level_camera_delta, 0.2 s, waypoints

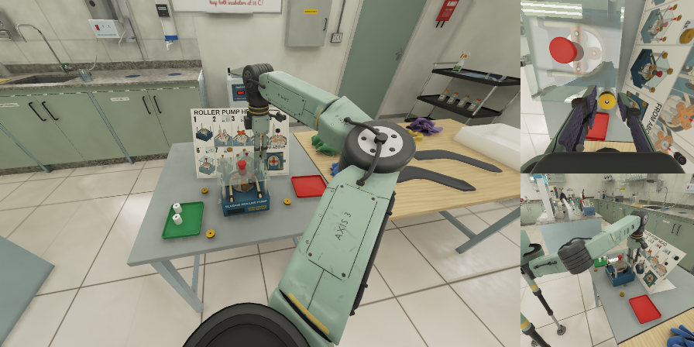R -5 355 543, 0 100 0, -24 0 97, 34. Base. Camera 1311, 0 65 76, 100 0 0

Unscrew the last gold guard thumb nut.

R501500500500559499500 B500500500
